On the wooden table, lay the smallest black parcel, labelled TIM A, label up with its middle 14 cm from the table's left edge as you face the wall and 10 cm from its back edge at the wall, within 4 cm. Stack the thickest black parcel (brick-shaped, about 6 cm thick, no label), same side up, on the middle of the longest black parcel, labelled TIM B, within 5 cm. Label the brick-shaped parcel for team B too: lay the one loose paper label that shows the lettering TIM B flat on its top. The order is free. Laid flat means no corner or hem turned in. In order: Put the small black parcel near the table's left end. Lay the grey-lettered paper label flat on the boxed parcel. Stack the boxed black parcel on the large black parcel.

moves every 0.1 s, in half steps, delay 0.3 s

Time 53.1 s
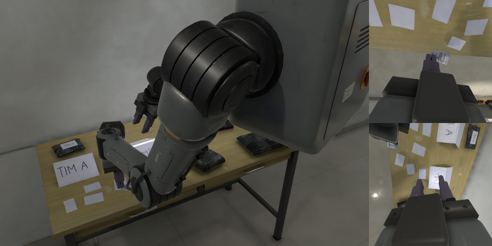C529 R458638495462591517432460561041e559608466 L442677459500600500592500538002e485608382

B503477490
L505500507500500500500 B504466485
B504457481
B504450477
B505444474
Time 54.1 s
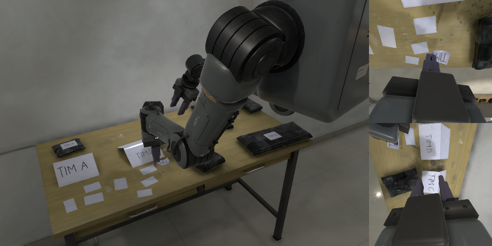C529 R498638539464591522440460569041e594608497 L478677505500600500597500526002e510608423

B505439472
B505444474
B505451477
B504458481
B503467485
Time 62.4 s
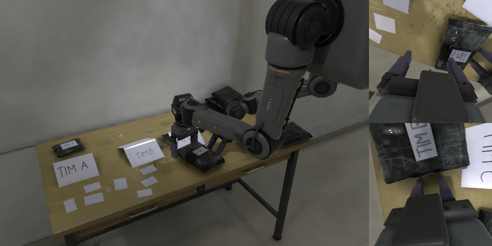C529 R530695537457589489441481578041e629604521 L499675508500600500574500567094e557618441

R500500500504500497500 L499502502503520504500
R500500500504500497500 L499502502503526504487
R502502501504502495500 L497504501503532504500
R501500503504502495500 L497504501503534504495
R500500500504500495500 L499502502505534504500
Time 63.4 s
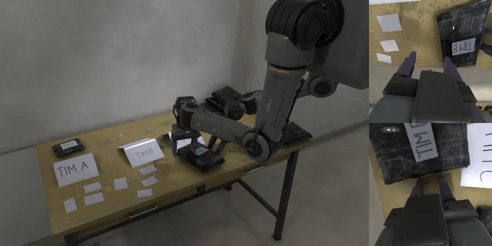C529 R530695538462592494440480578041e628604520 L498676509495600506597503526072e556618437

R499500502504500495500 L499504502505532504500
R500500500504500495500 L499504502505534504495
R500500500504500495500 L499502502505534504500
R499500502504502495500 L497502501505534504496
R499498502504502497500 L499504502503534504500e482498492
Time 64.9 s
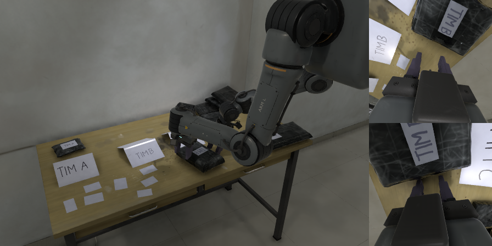C529 R531695539473596505440479577041e623600522 L497679510495598521581516443045e547617430

R498500499502500496500 L499514502503528504500
R498500499504500497500 L505526504503524504500
R498500499504500497500 L510544507503516504500
R499502497 L512556508
R497502496 L510556507500502500500
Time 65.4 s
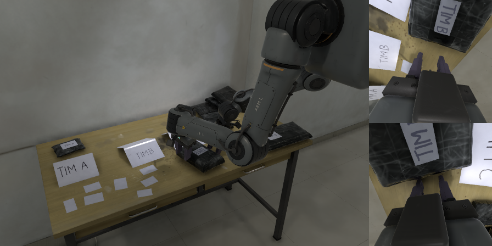C529 R531695539475597507439479576041e621598523 L498682511496597523568520429040e542615427

R496500498 L506544507
R496500498 L504530506
L504520502
hold
hold
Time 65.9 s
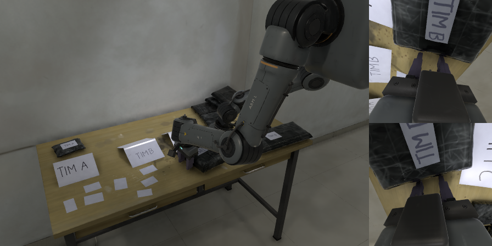C529 R530695538476597507439479576041e619597522 L500694513497597524565520427040e538614426

hold
R498500499 L501500503
R494500495 L506500505
R490500493 L510500507
R488500492 L510500507
R487498490 L513500510
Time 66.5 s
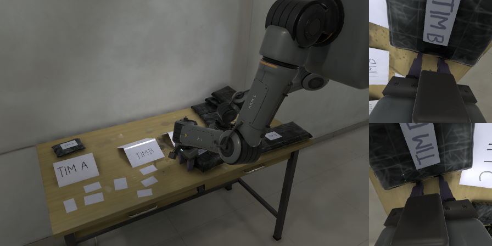C529 R530696538476597507439479576041e618597521 L500696513497597524565520427040e538614426

R486496487 L515500511
R485494484 L516498514
R502500501500500500500 L502500501500500500500
R500500500
hold
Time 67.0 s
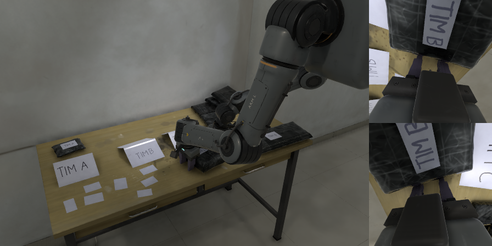C529 R529696538478597509440479577041e616595520 L501696514495597523566520428040e539614427

hold
hold
hold
R500500496 L501500498
R503500495 L504500495 B503501500
R507500490 L509500491 B506501500
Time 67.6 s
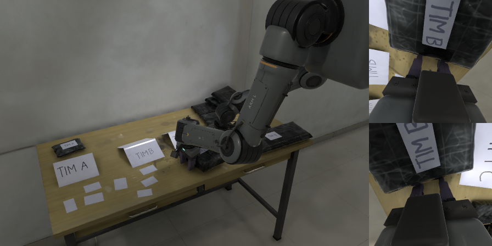C529 R530696538478597509440479577041e616595521 L501696514495597523566520428040e539614426

R510500489 L510500489 B508501500
R513500486 L510500487 B510502500
R515500483 L514500484 B512502500
R516500481 L516500481 B513502500
R517500482 L517500482 B514502500
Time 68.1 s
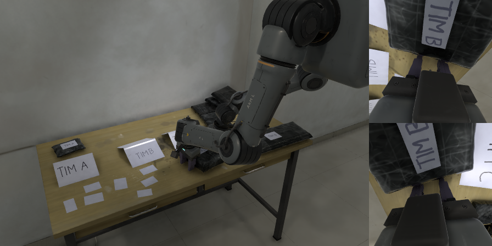C529 R529696538478597509440479577041e619599523 L501696513495597523566520428040e538614426

R520502481 L521500479 B515503500
R518502480 L520500481 B515503500
R516500481 L517500482 B514502500
R515500483 L515500483 B512502500
R516500485 L516500485 B510502501
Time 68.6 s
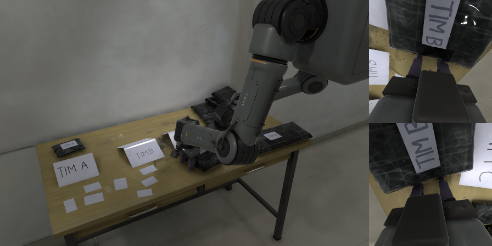C529 R529696538478597509440479577041e622604529 L501695514495597523566520428040e535614425

R510500487 L513502486 B508502500
R507500490 L509502491 B507501500
R505500494 L504500495
hold
hold
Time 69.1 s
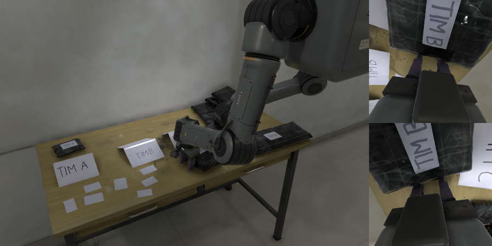C529 R529696539478597509440479577041e623607532 L501696514495597523566520428040e534614425

hold
hold
R503498499499498502500 L500500500503502499500
R504494497496498503500 L503500499504502497500
R504496497
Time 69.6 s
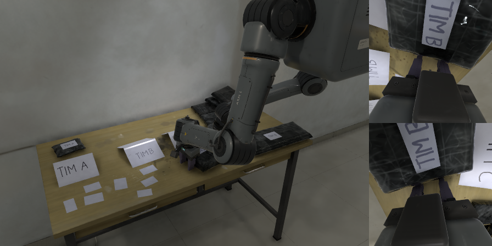C529 R529696538478597509440479577041e623607532 L501696514495597523566520428040e534614425

hold
hold
L502498501
R495500496 L505498504
R492500494 L507500508
R487498490 L513500510
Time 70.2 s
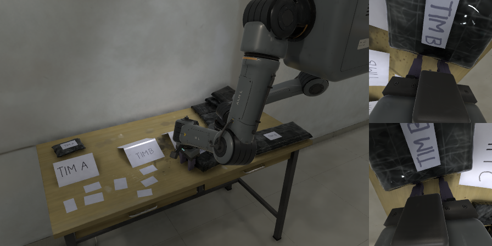C529 R530695538476597507439480577041e625608533 L501695514497597524566521428040e534614424

R486498487 L515500511
L514500513
R487496485 L516500514504504497500
R485494484 L516496514
R485488484 L516490514
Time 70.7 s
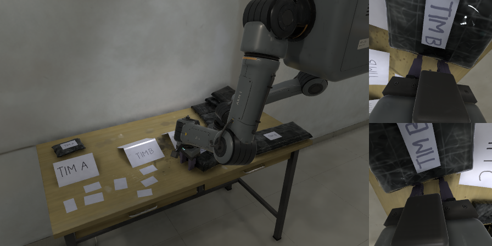C529 R529696538478597508440480578041e624607532 L501695514495597523567520428040e534614425

R485472484 L516476514
R483456483 L516462514
R483444483 L516450514
R483440483 L516446514
R483450485 L513456515
R483464485 L513470515
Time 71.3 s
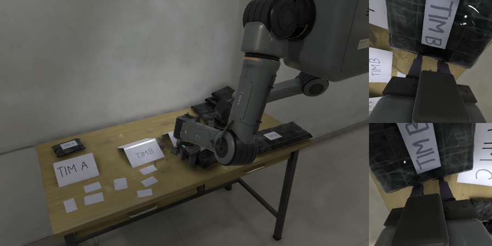C529 R530690538479597509440480578041e626608533 L502690514495597523566520428040e536614424

R483478485 L514482513
hold
R485492484
hold
R486492487 L517498517
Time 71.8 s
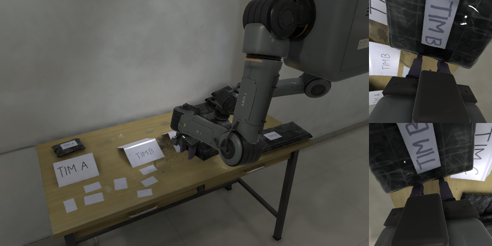C529 R529682538478597509440480578041e628609532 L501681514495597523566520428040e538615426

R498492490 L528498520
R515492496497498505500 L543496527504506497500
R541492506497500505500 L568494538504508497500
R560490517497500505500 L587494550504510495500
R572490520496502505500 L601494554504510495500
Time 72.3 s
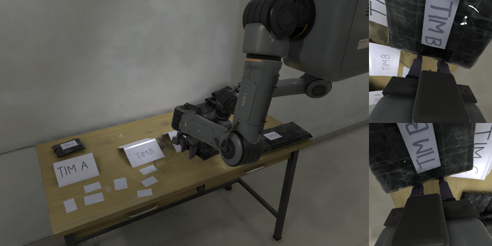C529 R532681539478597509441480578041e631610532 L504681515495597523566520428040e539615426

R576490522496502505500 L602492556504512495500
R576492522497502505500 L604494555504512495500
R578492523498504504500 L606494556506512496500
R578492521498504504500 L607494554506512496500
R578496523497502505500 L607494554504512495500
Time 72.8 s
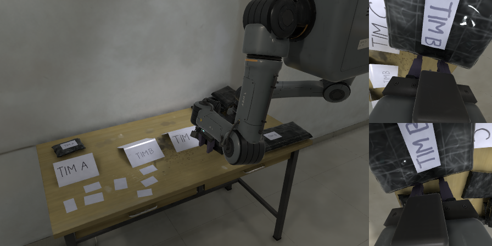C529 R555680549479597510445480581042e653615532 L526680526497597523562520424040e540616429

R577496525497502505500 L606494556504512495500
R578496527497502505500 L608494557504512495500
R579496526497502505500 L607494554504512495500
R579496524496504505500 L610494553504512495500
R579496524496504503500 L610494553504512495500
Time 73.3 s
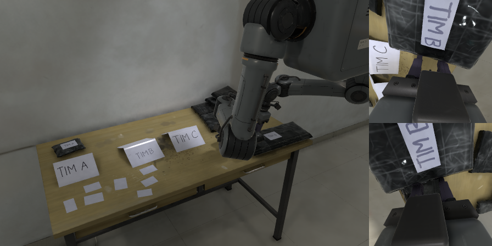C529 R581680559479597512451479584041e674614529 L550680538497597523557520420040e537617438

R576496527498502504500 L608492553504512495500
R576498527497502505500 L608494553505512494500
R577498525497504505500 L610494553505512494500
R573500523497504505500 L605494549503512495500
R561500522497502505500e547476493 L596494545503510495500
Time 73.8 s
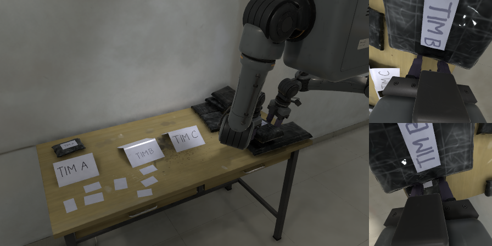C529 R606679568480597513456479587041e692609527 L574680550499597523552521417040e541617455

R538506513 L574500535504508495500
R515512505497498505500 L551506524504508495500
R498518495497498505500 L533510513
R488518492 L524512509
R485514491 L521508508
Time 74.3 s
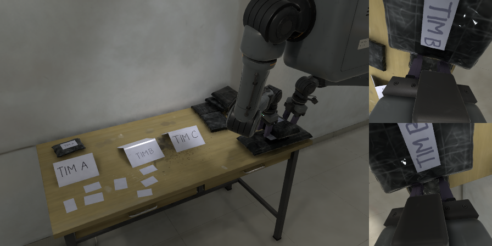C529 R624681575481597514460480589041e703603527 L591682558500597523548520415040e548615468

R482508492 L518502508
L518498508
hold
hold
R488498492 L514496504
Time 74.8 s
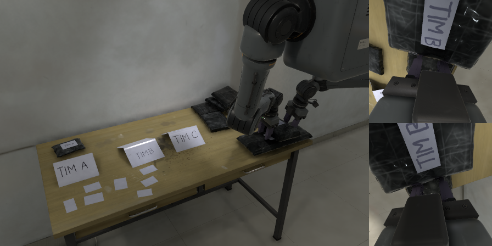C529 R625685576481597514460479589041e704603526 L592685559500597523548520415041e548614469

R495498496 L508494502
R505496503 L495492496
R519490511 L481488489
R526476515 L471478486
R525460512500500500516 L475460488501502498517
R520442509502500501500 L480442491502500501500
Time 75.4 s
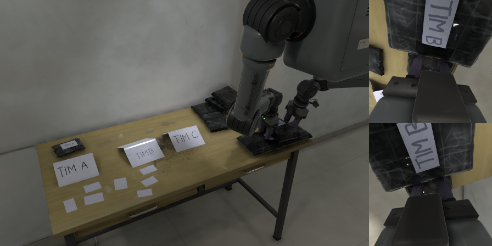C529 R626684576479597513459479589041e705601527 L591684558502597525547521414040e546615466

R517432510505500504540 L482432492505500503540
R517434515512500508540e537470491 L478434494512500508540
R519440516518500508540e545466475 L474440494517500510540
R519446516522500510540e550460464 L472446494523500513540
R520452518523500513529e549460457 L473454492524500511527
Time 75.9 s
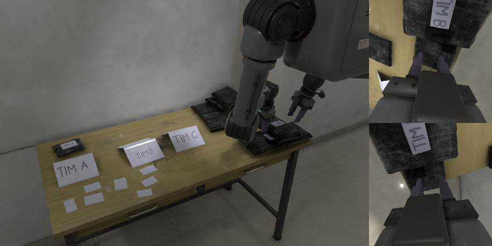C529 R632670580477596516460476588043e713595527 L585670555502596528546524414045e542616459

R517464517519500511500 L478466494518500508500
R511476510513500506500 L488478497511500505500
L494490499505500503500
R501496503502500501500
R500500500
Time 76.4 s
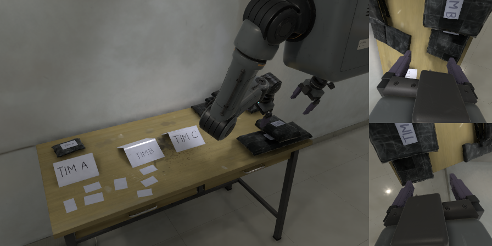C529 R637657583468589533463457582094e724586518 L578657553493589545543544421094e522611461

hold
hold
hold
hold
hold
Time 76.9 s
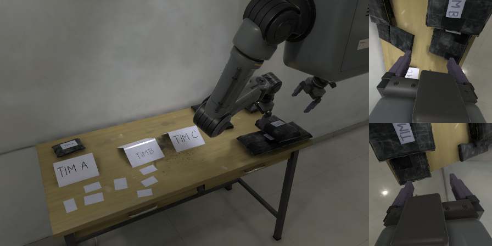C529 R637656584467588534463455581094e724586518 L578657553492588547542545422094e521611461

hold
hold
hold
L500498500
hold
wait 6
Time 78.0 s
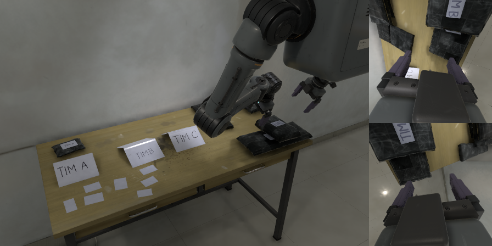C529 R637656584467588534463455581094e724586518 L578656553492588547542545421094e522611461

done
